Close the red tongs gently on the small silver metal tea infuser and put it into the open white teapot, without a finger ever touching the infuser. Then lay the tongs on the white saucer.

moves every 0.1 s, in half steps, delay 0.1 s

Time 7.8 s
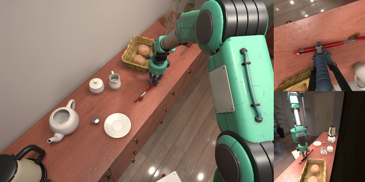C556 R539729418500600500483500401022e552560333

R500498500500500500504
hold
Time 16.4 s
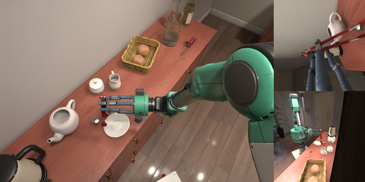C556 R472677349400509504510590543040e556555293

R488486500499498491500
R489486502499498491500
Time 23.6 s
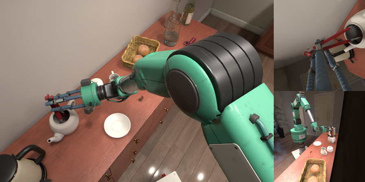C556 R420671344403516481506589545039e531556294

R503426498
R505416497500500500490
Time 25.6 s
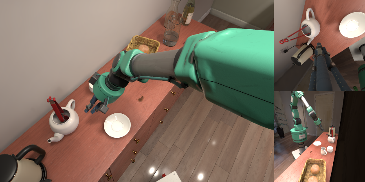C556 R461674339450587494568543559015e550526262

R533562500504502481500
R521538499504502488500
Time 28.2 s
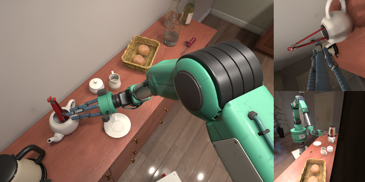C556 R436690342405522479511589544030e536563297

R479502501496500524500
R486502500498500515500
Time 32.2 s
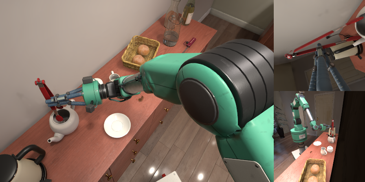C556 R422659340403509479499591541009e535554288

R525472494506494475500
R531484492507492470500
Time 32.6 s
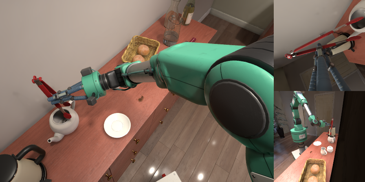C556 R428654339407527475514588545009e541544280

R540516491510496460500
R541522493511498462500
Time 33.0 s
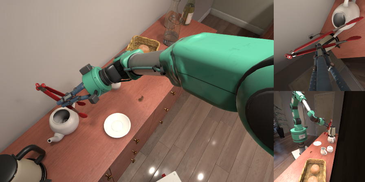C556 R437658338419553477536578552009e546536272

R545538493510498460500
R548544493510500460500
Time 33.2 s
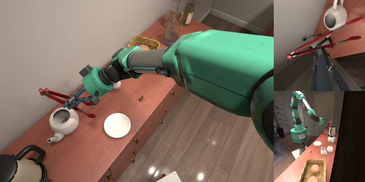C556 R441662337427565478546570555009e547534269

R548550498511502462500
R550556497511502462500
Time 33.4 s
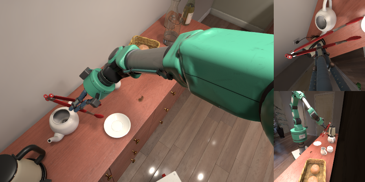C556 R447666337436575481555561557009e547531266

R553560497510502460500
R557564500510502460500
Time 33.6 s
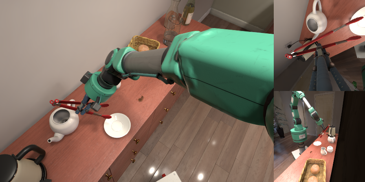C556 R452672336447583485563551559009e547530265

R557568500510502463500
R558572501510504463500
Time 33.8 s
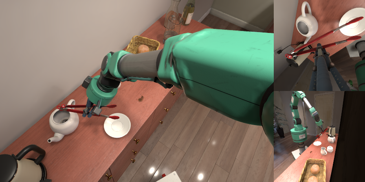C556 R459681337461591489571537560009e545529266

R557580504510504463500
R556588507508504464500
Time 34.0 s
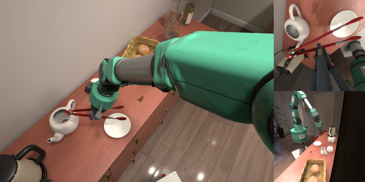C556 R464686337470595492575528560009e543529267

R555594508507506467500
R553596509508506469500
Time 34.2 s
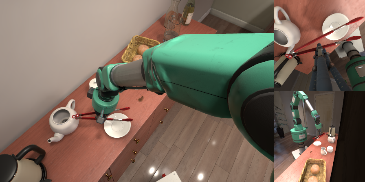C556 R470696338482598495579518559009e539531270

R549588507506506472500
R545576507506504475500
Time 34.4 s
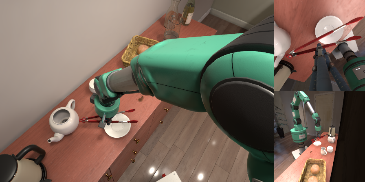C556 R475706339492600498581508558009e535534275

R532554506505504482500
R521534503502502489500
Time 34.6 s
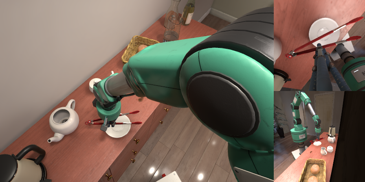C556 R479713340500600500582500557009e531537279

R510516501
R504508500501500497500
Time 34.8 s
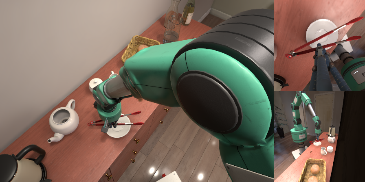C556 R481716340503600500583498556009e528539281

hold
hold
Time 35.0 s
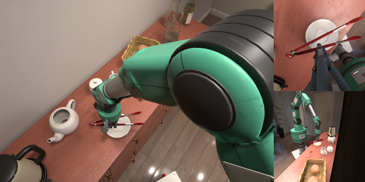C556 R481716340503600500583497556009e528540281

hold
hold
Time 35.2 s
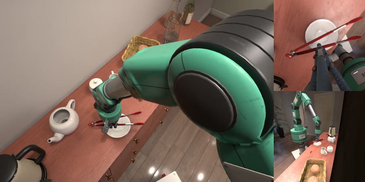C556 R481716340503600501583497556009e528539281

R500506500501500497500
R499514498
R498524497501500494500
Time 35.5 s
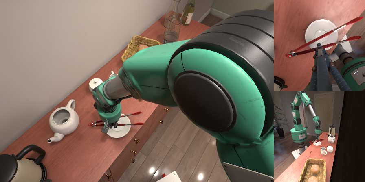C556 R481717340504600501583497556009e527540281

R499530498501500494500
R497532499501500494500
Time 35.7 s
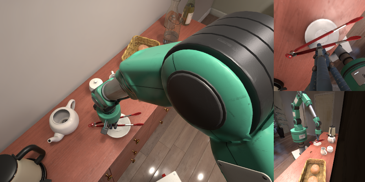C556 R481719340505600501583495556009e526541283

R498526501
R500516500
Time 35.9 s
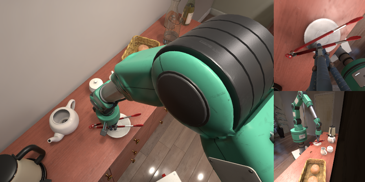C556 R481723340507600501583493556009e523544284

R502510499
hold
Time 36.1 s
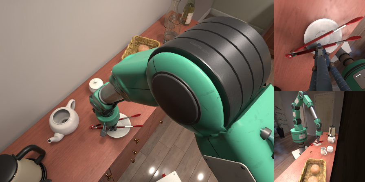C556 R481725340508600501582493556009e522545285

hold
hold
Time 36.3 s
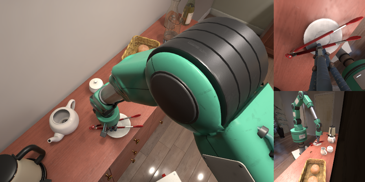C556 R481725340508600501583493556009e522545286

R500500500500500500515
hold
hold
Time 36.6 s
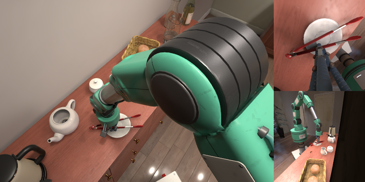C556 R481726340508600501583493556009e522545286

hold
hold
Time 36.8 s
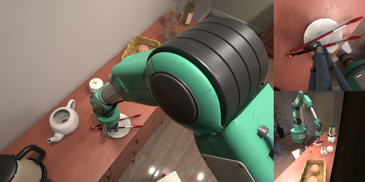C556 R481725340508600501583493556024e522545286

hold
R500496500
R500488500
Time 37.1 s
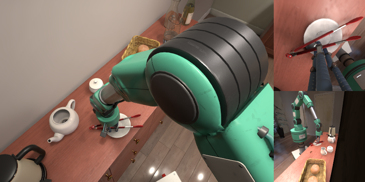C556 R481725340508600501583493556024e522545286

R500474500
R500460500
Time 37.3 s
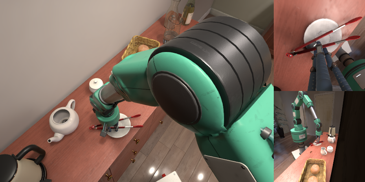C556 R481723340508600501583493556024e523544284

R500442500499500503540
R500424500499500506540
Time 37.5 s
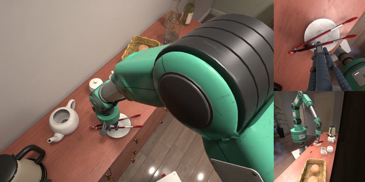C556 R481717340507600501583494556024e526540282

R499418498499500506540
R499420498497500507540
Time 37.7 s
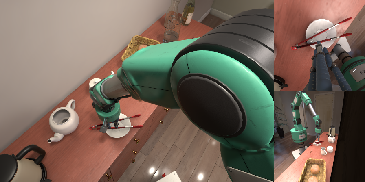C556 R481711340505600501583495556024e528538279

R498434501497500507540
R501454502499500506540
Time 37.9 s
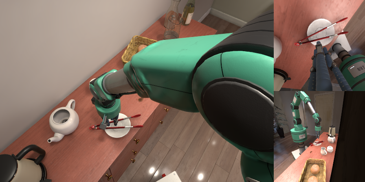C556 R481703340502600501583498556024e533534275

R500474500499500503540
R499490498498500501540
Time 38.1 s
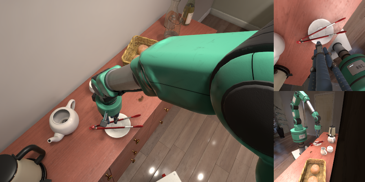C556 R481698340500600501583500556032e536531272

R500498500498500501540
R498500501500500500540
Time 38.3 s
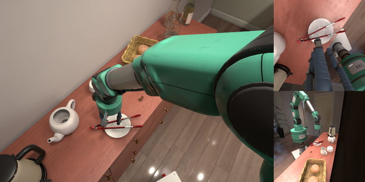C556 R481698340500600500583500556064e537531271

R500500500500500500540
R500500500500500500540
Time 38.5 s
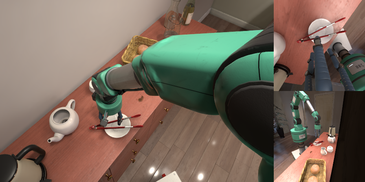C556 R481698340500600500583500556069e536531272

R500500500500500500540
R500498500500500500526
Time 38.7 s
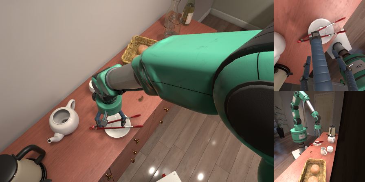C556 R481698340500600500583500556104e536531272

hold
hold
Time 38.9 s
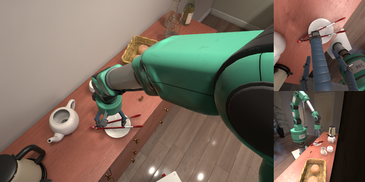C556 R481698340500600500583500556104e536531272

hold
hold
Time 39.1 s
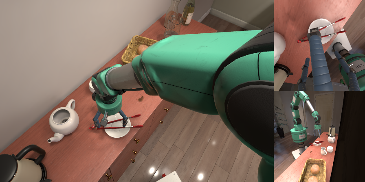C556 R481698340500600500583500556126e536531272

hold
hold
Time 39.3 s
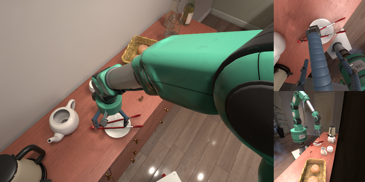C556 R481698340500600500583500556128e536531272

hold
hold
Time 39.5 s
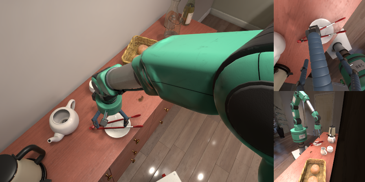C556 R481698340500600500583500556128e536531272

hold
hold
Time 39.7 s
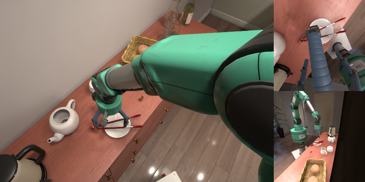C556 R481698340500600500583500556128e536531272

hold
hold
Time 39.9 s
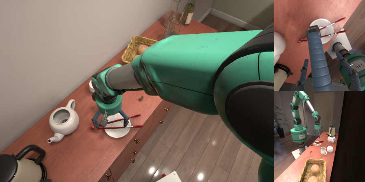C556 R481698340500600500583500556128e536531272

done
